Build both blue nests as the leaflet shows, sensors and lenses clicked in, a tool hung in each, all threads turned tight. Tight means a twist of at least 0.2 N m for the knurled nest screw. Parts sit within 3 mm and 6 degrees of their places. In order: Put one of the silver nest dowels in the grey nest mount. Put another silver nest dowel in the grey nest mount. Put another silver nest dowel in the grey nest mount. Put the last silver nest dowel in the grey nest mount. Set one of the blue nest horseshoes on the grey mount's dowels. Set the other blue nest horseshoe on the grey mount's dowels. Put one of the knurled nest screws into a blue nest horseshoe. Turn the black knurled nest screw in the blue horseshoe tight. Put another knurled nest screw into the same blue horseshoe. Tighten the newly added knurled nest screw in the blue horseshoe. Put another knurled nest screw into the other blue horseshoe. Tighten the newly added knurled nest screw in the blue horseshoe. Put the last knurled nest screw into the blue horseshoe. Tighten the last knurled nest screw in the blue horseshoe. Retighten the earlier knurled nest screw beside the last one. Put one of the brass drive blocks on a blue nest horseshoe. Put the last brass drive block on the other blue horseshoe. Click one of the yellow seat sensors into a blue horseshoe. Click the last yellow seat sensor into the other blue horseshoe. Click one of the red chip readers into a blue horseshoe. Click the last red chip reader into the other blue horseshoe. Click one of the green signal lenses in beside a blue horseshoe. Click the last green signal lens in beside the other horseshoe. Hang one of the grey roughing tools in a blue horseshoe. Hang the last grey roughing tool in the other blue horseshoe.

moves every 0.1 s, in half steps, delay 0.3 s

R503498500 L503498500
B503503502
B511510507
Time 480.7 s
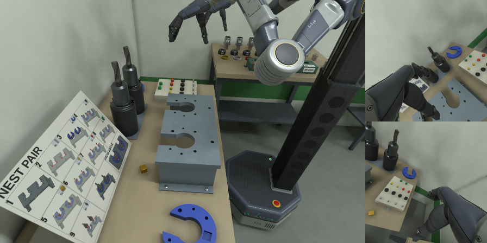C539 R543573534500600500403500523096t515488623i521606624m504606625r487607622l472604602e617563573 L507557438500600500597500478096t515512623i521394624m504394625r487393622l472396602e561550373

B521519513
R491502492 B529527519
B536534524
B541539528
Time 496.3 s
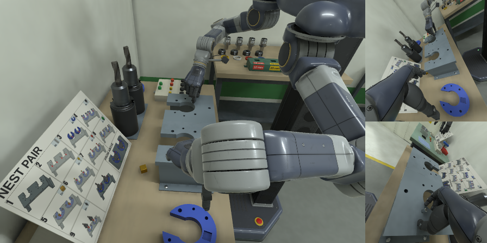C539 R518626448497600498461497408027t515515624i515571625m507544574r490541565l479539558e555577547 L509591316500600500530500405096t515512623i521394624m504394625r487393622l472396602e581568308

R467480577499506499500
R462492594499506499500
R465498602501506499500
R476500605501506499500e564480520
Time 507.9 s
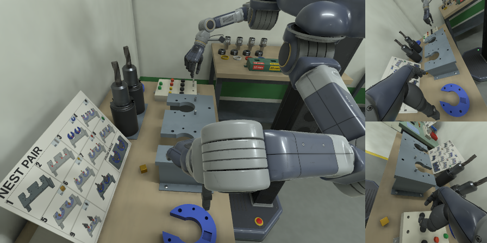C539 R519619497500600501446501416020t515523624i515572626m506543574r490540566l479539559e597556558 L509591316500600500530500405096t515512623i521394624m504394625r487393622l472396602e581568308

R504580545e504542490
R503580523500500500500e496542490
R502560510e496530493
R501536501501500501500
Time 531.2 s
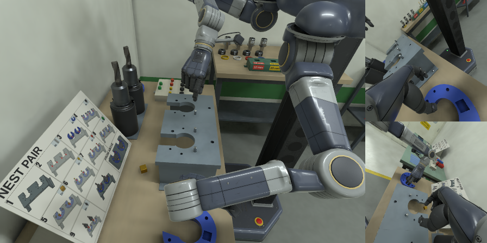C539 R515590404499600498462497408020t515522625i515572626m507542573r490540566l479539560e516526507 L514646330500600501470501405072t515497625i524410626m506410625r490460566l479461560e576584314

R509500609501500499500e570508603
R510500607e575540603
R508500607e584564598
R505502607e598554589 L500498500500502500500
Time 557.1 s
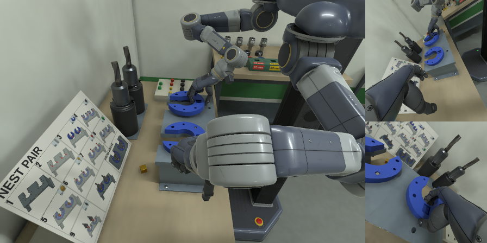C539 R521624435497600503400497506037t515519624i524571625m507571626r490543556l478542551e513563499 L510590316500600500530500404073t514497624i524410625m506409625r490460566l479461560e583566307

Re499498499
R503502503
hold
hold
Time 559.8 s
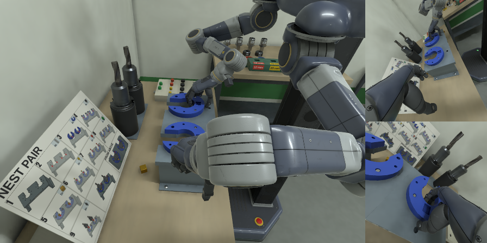C539 R521626435498600503400497506053t515513625i524580626m506581625r490540566l479539560e525587505 L511590316500600500530500404073t514497624i524410625m506409625r490460566l479461560e583566307

Re565564493
Re568560490
Re570556485
Re572552480
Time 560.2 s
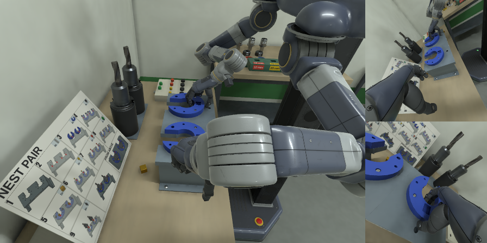C539 R521626435498600503400497506053t515513625i524580626m506581625r490540566l479539560e534599505 L511590316500600500530500404073t514497624i524410625m506409625r490460566l479461560e583566307

Rt500501500e573546476
Re575540475
Re576536470
Re573530468
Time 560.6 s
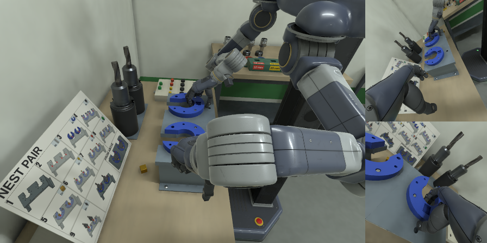C539 R521626435498600503400497506053t515512625i524580626m506581625r490540566l479539560e553613500 L511590316500600500530500404073t514497624i524410625m506409625r490460566l479461560e583566307

Re567524468
R501500501e555516472
R503490503e517504483
R500476506e483496495
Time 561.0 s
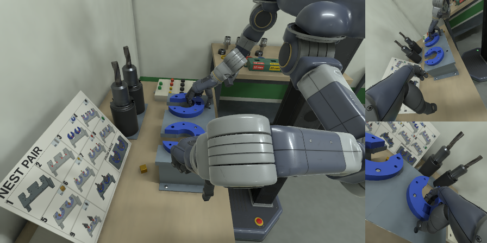C539 R521626435498600503400497506053t515513624i524580626m506581625r490540566l479539560e568620494 L511590316500600500530500404073t514497624i524410625m506409625r490460566l479461560e583566307

R493466527500490500500e497498506
R488466553499478499500e538506509
R482480577499472499500e599514490
R475492595499470499500
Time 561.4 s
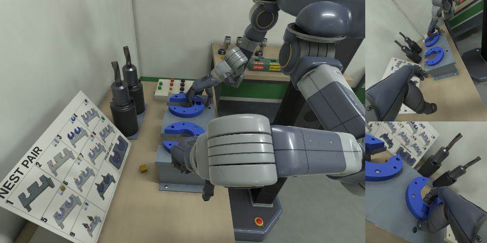C539 R521623436497600503400497504052t515513625i524580626m506581625r490540566l479539560e570620492 L510590316500600500530500404073t514497624i524410625m506409625r490460566l479461560e583566307

R472496604500470500500
R471498605500470503500
R469502604500468500500
R469504604500468500500
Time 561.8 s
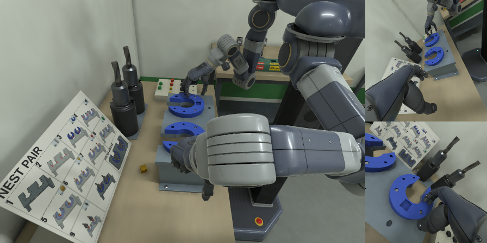C539 R516619453499600501401499484052t515513625i524580626m506581625r490540566l479539560e590622486 L511590316500600500530500404073t514497624i524410625m506409625r490460566l479461560e583566307

R469510604500466500500
R473522599500464500500
R479544585499460499500
R483568570500458497500
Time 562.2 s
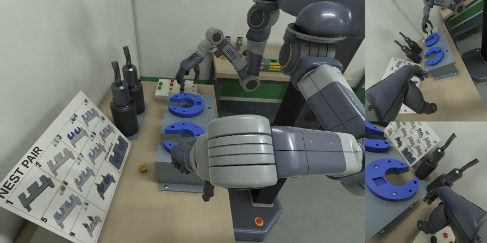C539 R509619473498600501407499464052t515513625i524580626m506581625r490540566l479539560e588622487 L510590316500600500530500404073t514497624i524410625m506409625r490460566l479461560e583566307

R488582547501462499500
R495584526500470500500
R500566508500482500500
R503540503501492501500
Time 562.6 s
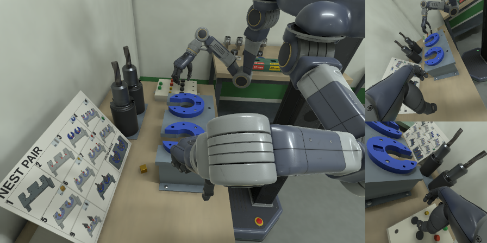C539 R503631494500600500424500435052t515513625i524580626m506581625r490540566l479539560e582621495 L511590316500600500530500404073t514497624i524410625m506409625r490460566l479461560e583566307

R501518501
hold
R501500501
hold
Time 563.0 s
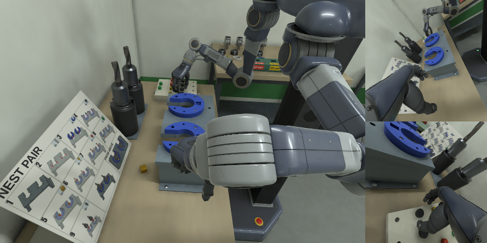C539 R503644495500600500433500426052t515513625i524580626m506581625r490540566l479539560e583622492 L510590316500600500530500404073t514497624i524410625m506409625r490460566l479461560e583566307

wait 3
R501508501t500505500i500495500m500495501
R501516501
R503520503t500505500i500495500m500495500
R503518503t500504500i500494500m500494500
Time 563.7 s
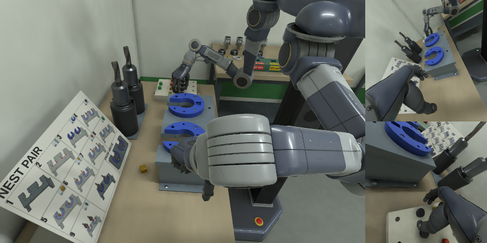C539 R503644495500600500432500426052t515513625i524580626m506581625r490540566l479539560e584622492 L510590316500600500530500404073t514497624i524410625m506409625r490460566l479461560e583566307

R503510503t500504500i500494500m500494500
Rt500504500i500494500m500495500
R501500501t500505500i500493500m500494500
R501500501t500505500i500494500m500494500
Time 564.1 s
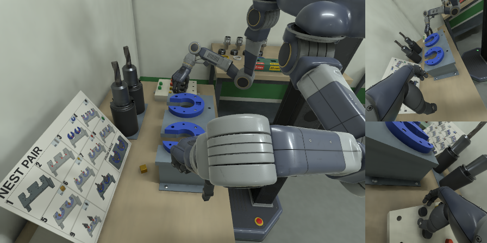C539 R503649496500600500432500426039t515519625i524573626m506573626r490540566l479539560e585622491 L510590316500600500530500404073t514497624i524410625m506409625r490460566l479461560e583566307

Rt500505500i500493500m500494500
Rt500505500i500493500m500494500
Rt500505500i500493500m500494500
Rt500500499i500498499m500494499
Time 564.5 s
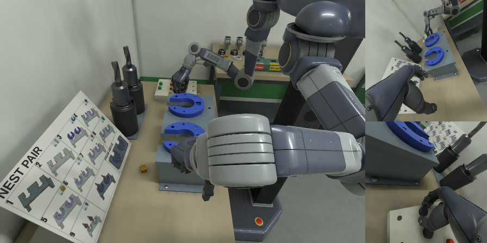C539 R503649496500600500432500426028t515524625i524566626m506567626r490540566l479539560e585622491 L510590316500600500530500404073t514497624i524410625m506409625r490460566l479461560e583566307

Rt500506498i499495498m500498498
Rt501514496i498493497m500496497r500500498l500500498
Rt502521495i498490497m500493497r500500497l501500497
Rt502520495
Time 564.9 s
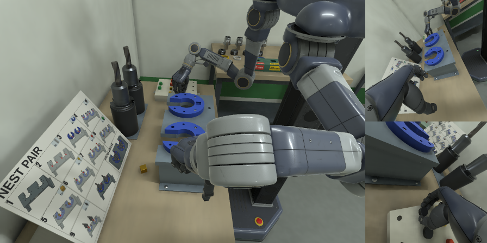C539 R503649496500600500432500426021t515526625i524561626m506561626r490540566l479539560e585622491 L510590316500600500530500404073t514497624i524410625m506409625r490460566l479461560e583566307

Ri498489497m500492497r500500497l501501497
Rr500500497
R501498501t502519494i498488496m500491496l500500498
R501488501r499500497l500500498
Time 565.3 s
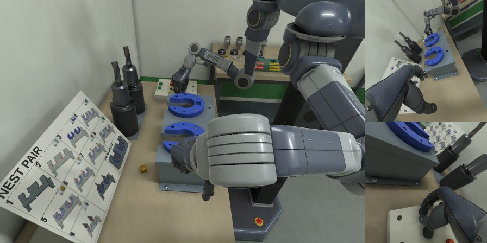C539 R503649496500600500432500426018t515528624i524561626m506561626r491540563l479539557e585622491 L511590316500600500530500404073t514497624i524410625m506409625r490460566l479461560e583566307

R501472501t502520494l500500498
R501448501500498500500m499491496r500501497l500501498e488496533
R501424499500492500500r500501498l500501498
R503410494500486500500
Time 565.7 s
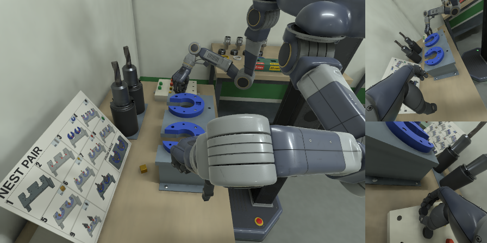C539 R503648496500600500433500426018t515528624i525561626m507561625r490540560l479540554e584622491 L510590316500600500530500404073t514497624i524410625m506409625r490460566l479461560e583566307

R503404483499480499500
R501406467499478499500t503520494r500501499l500501499
R499414452500476500500
R502428435500474500500e444472543
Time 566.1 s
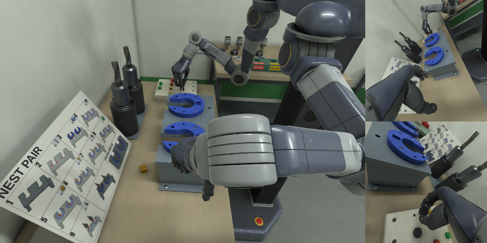C539 R503630494500600500438500421018t515528624i525560626m506561625r490541557l479541552e576619504 L511590316500600500530500404073t514497624i524410625m506409625r490460566l479461560e583566307

R501442421497474500500r499501499e448466545
R501460409497476500500e453464543
R503476405500478500500e450472524
R501488404500480500500e449482498
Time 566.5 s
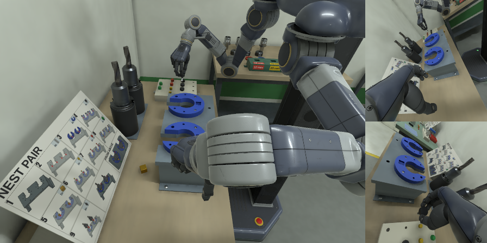C539 R503612482500600501455501411018t515528624i525560626m506561625r490542556l478542551e564612515 L510590316500600500530500404073t514497624i524410625m506409625r490460566l479461560e583566307

R500496400497482500500e450486483
R500498400497482500500
R501498401499482501500
R501500401499482501500
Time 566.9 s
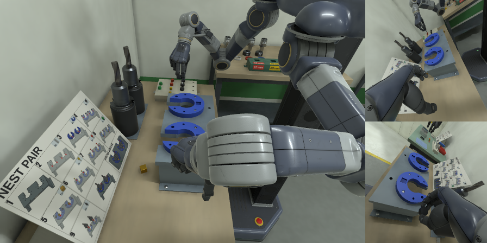C539 R503607463500600501469501405018t515528624i525560626m506561625r490542556l478542551e555608517 L511590316500600500530500404073t514497624i524410625m506409625r490460566l479461560e583566307

R501500401499482501500
R501500401499482501500i497487495r500501500
R501500401497482500500
R500498402497482500500
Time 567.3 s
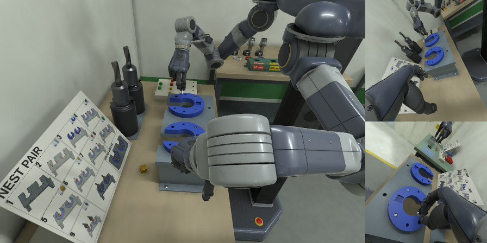C539 R503607437500600501484501401018t515528624i525560626m506561625r490542556l478542551e540603508 L510590316500600500530500404073t514497624i524410625m506409625r490460566l479461560e583566307

R500498402499482501500
R500500400499482501500
R500500400499482501500
R500498402499482501500
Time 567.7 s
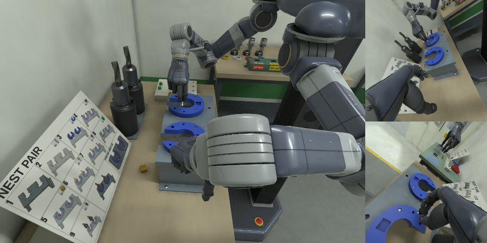C539 R503607415501600501498501400018t515528624i525560626m506561625r490543556l478542551e529596495 L510590316500600500530500404073t514497624i524410625m506409625r490460566l479461560e583566307

R500498402499480501500
R500498402496482501500
R498500404496482501500
R498502410499482501500
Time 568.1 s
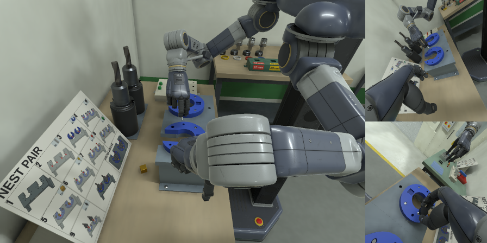C539 R503607392501600501513501401018t515528624i525560626m506561625r490543556l478542551e522588478 L510590316500600500530500404073t514497624i524410625m506409625r490460566l479461560e583566307

R500504422499486501500t504521494m500492497
R499512455499490501500
R500520486
R499514501
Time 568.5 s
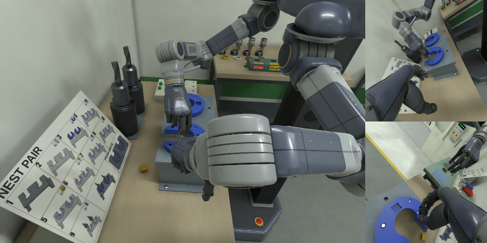C539 R503608373501600501525501403018t515528624i525560626m506561625r490543556l478542551e521581464 L510590316500600500530500404073t514497624i524410625m506409625r490460566l479461560e583566307

R500506506499500501500
hold
R501498501
hold
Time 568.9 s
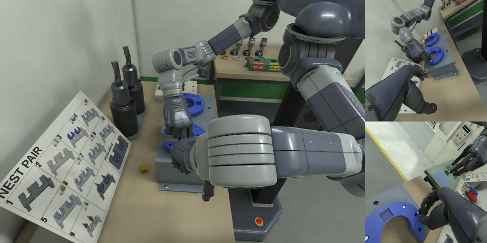C539 R502611366500600500530500405018t516528625i525560626m506560625r490543556l478542551e522579458 L510590316500600500530500404073t514497624i524410625m506409625r490460566l479461560e583566307

hold
hold
hold
hold
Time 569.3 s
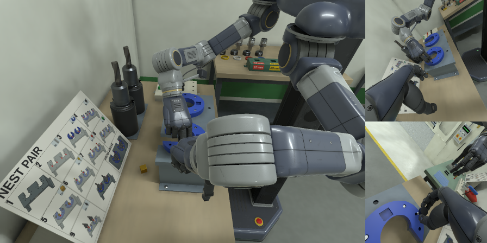C539 R502611366500600500530500405018t516528625i525560626m506560625r490543556l478542551e522579458 L510590316500600500530500404073t514497624i524410625m506409625r490460566l479461560e583566307

R503506503
R504512501
R504512501
R503512503
R503512503t502521493m500493497
R503510503
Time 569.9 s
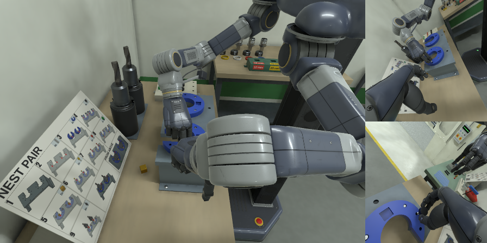C539 R502612366500600500530500405018t516528625i525560626m506560625r490543556l478542551e523580458 L510590316500600500530500404073t514497624i524410625m506409625r490460566l479461560e583566307

hold
hold
hold
hold
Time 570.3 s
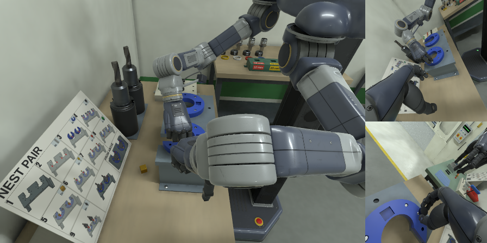C539 R503615366500600500530500405018t516528624i525560626m506561625r490543556l478542551e523581458 L510590316500600500530500404073t514497624i524410625m506409625r490460566l479461560e583566307

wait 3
R503506503
R503514503
R503518503
R503518503500502500500
R503510503500514500500
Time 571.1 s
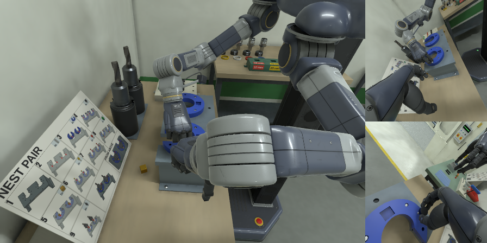C539 R503616366500600500530500405018t516528624i525560626m506561625r490543556l478542551e524582459 L510590316500600500530500404073t514497624i524410625m506409625r490460566l479461560e583566307

R501500501499530501500e500512520
R501500501499548501500
R501500501500562500500
R501500501500566500500
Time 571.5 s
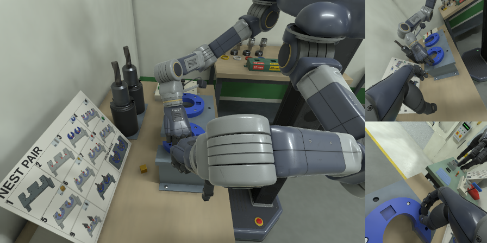C539 R502620367500600500522500403018t515528624i525560626m506561625r490543556l478542551e524585461 L510590316500600500530500404073t514497624i524410625m506409625r490460566l479461560e583566307

R501500501500568500500
R501500501500568500500
R501500501500566500500
R501500501500554500500
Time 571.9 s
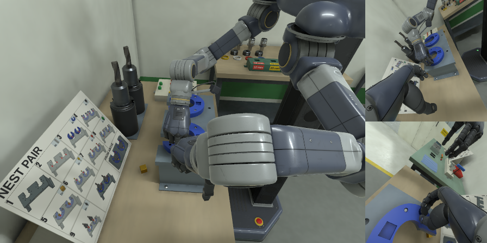C539 R502620367500600500476500403018t515528624i525560626m506561625r490543556l478542551e526590465 L511590316500600500530500404073t514497624i524410625m506409625r490460566l479461560e583566307

R501500501500538500500
R501500501500520500500
Rt505521494i497488496
R501500501500502500500
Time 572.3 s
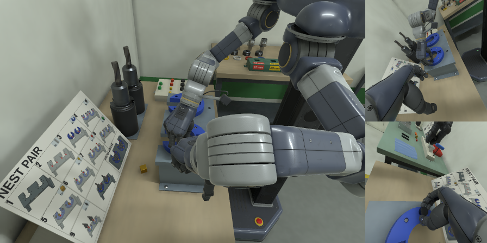C539 R502620367500600500437500422018t515528624i525560626m506561625r490543556l478542551e529591462 L511590316500600500530500404073t514497624i524410625m506409625r490460566l479461560e583566307

Re496494499
hold
hold
Rt503517496i498491497m500495498
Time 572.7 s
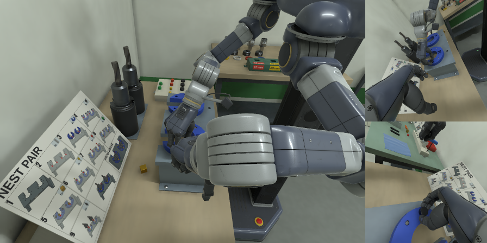C539 R502620367500600499432499427018t515527624i524560626m506561625r490543556l478542551e529591462 L510590316500600500530500404073t514497624i524410625m506409625r490460566l479461560e583566307

Rt501506499i499497499m500498499
Rt500499500i500501500m500501500
Rt500498500i500502500m500502500
Rt500497500i500503500m500504500
Rt500496500i500504500m500504500
Rt500493500i500510500m500509500r500498503l500498504
Rt500497500i499508500m500507500r500497504l500499503
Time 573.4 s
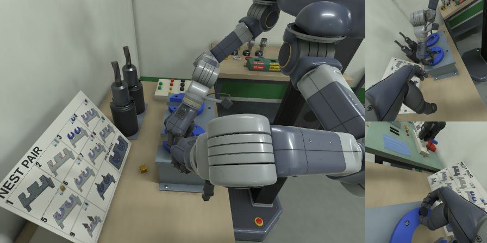C539 R502620367500600500432500427023t515525625i525562626m506562625r490543556l478542551e529591462 L510590316500600500530500404073t514497624i524410625m506409625r490460566l479461560e583566307

Rt500500499r500499505l501498506
Rr500499503l501500503
Rt500502500l500500503
Rr500500502l500500502
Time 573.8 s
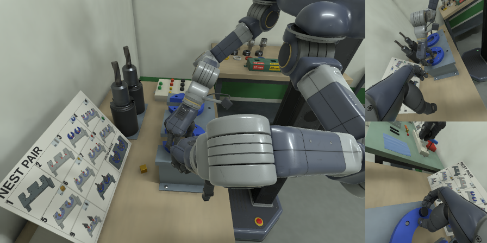C539 R502620366500600500432500427036t515520625i524570626m506570625r490541559l478540554e529591462 L510590316500600500530500404073t514497624i524410625m506409625r490460566l479461560e583566307

Rr500500502
R496498510r500500502
R488498516r500500502l501500501
R476498508r500500502
R470500491r500500502
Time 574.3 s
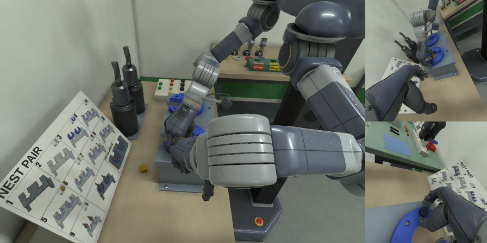C539 R502620367500600500432500426035t515522625i524571626m506571625r490540563l478540558e528591462 L510590316500600500530500404073t514497624i524410625m506409625r490460566l479461560e583566307

R505498466l500499501
R547498457
R569498489
R563496530t512509500
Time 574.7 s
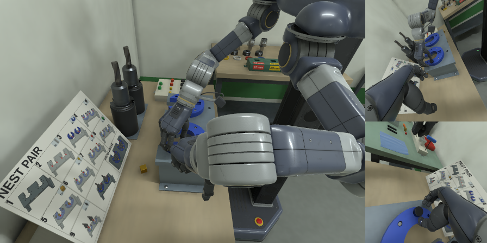C539 R497620366500600500432500427036t514521625i524571626m506571625r490540565l479540559e528589460 L510590316500600500530500404073t514497624i524410625m506409625r490460566l479461560e583566307

R510500559e498522548
R460500559501500499500t501501500
R435502521t499500500m498491498
R443502476i498493499m499492498
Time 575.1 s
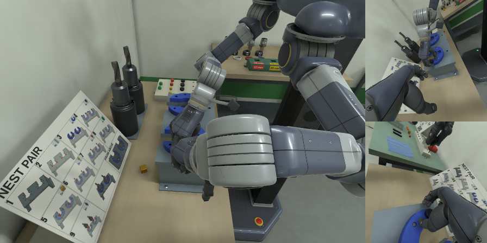C539 R508619367499600499433499426037t515522624i524571626m507576626r490540566l478539560e530593464 L511590316500600500530500404073t514497624i524410625m506409625r490460566l479461560e583566307

R496498443m500498500
R547498445i500499499m500501500
R569496486
R564496529t513507500i500501500m500501500
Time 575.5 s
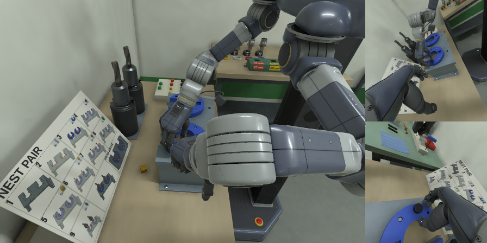C539 R497620367501600500432501426034t515523624i524571626m506570625r490540566l478539560e528589460 L510590317500600500529500404073t514497624i524410625m506409625r490460566l479461560e583566307

R510500559t504504500e498524551
R460500559t501501500
R435502521t499500500m499491498
R443504476i498493499m499492498
